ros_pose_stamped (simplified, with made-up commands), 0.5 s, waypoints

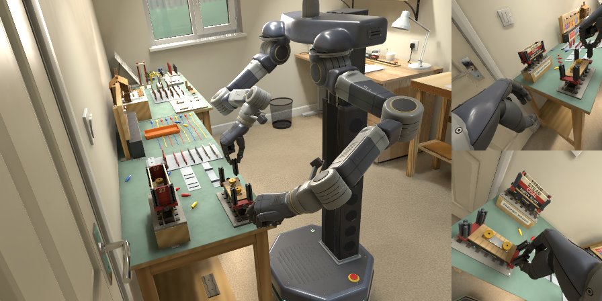R 400 106 144, 0 0 -100, 100 -2 0, 3, tips 15 33 124, 16 58 126, 6 45 63, -10 42 56, -22 42 51. L 431 468 141, 5 -40 -92, -83 49 -25, 29, tips 16 -24 124, 23 -69 125, 6 -69 125, -10 -40 66, -22 -39 59. Base. Camera 692 1175 719, -22 -87 -43, -95 29 -11
right_pose: {position: {x: 0.3999, y: 0.1057, z: 0.1435}, orientation: {x: 0.714, y: 0.701, z: -0.001, w: 0.002}}
right_gripper: {position: 0.0035}
right_thumb: {thumb_x: 0.0154, thumb_y: 0.0332, thumb_z: 0.1240}
right_index: {index_x: 0.0157, index_y: 0.0584, index_z: 0.1256}
right_middle: {middle_x: 0.0064, middle_y: 0.0450, middle_z: 0.0631}
right_ring: {ring_x: -0.0105, ring_y: 0.0422, ring_z: 0.0558}
right_little: {little_x: -0.0220, little_y: 0.0418, little_z: 0.0508}
left_pose: {position: {x: 0.4307, y: 0.4685, z: 0.1415}, orientation: {x: 0.469, y: -0.859, z: 0.190, w: 0.077}}
left_gripper: {position: 0.0295}
left_thumb: {thumb_x: 0.0156, thumb_y: -0.0244, thumb_z: 0.1240}
left_index: {index_x: 0.0234, index_y: -0.0691, index_z: 0.1252}
left_middle: {middle_x: 0.0057, middle_y: -0.0688, middle_z: 0.1247}
left_ring: {ring_x: -0.0101, ring_y: -0.0401, ring_z: 0.0660}
left_little: {little_x: -0.0217, little_y: -0.0388, little_z: 0.0594}
base: {forward: 0.0000, left: 0.0000, turn_left: 0.000}

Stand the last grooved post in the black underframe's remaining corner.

right_pose: {position: {x: 0.3998, y: 0.1052, z: 0.1360}, orientation: {x: 0.713, y: 0.701, z: 0.000, w: 0.001}}
right_gripper: {position: 0.0000}
right_thumb: {thumb_x: 0.0163, thumb_y: 0.0471, thumb_z: 0.1199}
right_index: {index_x: 0.0178, index_y: 0.0450, index_z: 0.1210}
right_ring: {ring_x: -0.0098, ring_y: 0.0414, ring_z: 0.0569}
right_little: {little_x: -0.0212, little_y: 0.0410, little_z: 0.0512}
left_pose: {position: {x: 0.4307, y: 0.4684, z: 0.1411}, orientation: {x: 0.469, y: -0.859, z: 0.190, w: 0.077}}
left_thumb: {thumb_x: 0.0166, thumb_y: -0.0241, thumb_z: 0.1240}
left_index: {index_x: 0.0234, index_y: -0.0683, index_z: 0.1252}
left_middle: {middle_x: 0.0058, middle_y: -0.0689, middle_z: 0.1247}
left_ring: {ring_x: -0.0102, ring_y: -0.0400, ring_z: 0.0660}
left_little: {little_x: -0.0214, little_y: -0.0388, little_z: 0.0595}
base: {forward: 0.0000, left: -0.0002, turn_left: 0.000}
